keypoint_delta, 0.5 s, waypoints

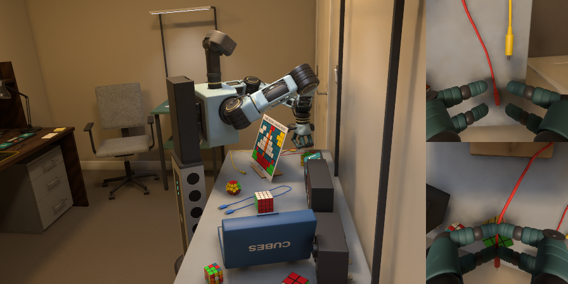R 381 613 1591, 0 100 0, -28 0 96, 0, tips 19 -5 109, 19 7 109, -19 7 109, -19 -7 109. L 440 669 1765, 5 100 -1, 26 0 97, 23, tips 19 20 109, 19 -20 109, -19 -19 109, -19 19 109. Base. Camera 701, -2 32 95, 100 8 0

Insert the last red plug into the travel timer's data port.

R500500500500500500500500500t500507494i500489491m500490492r500510492 L501540493493500498505500505t500501500i500500500m500499500r500500500 B500500500
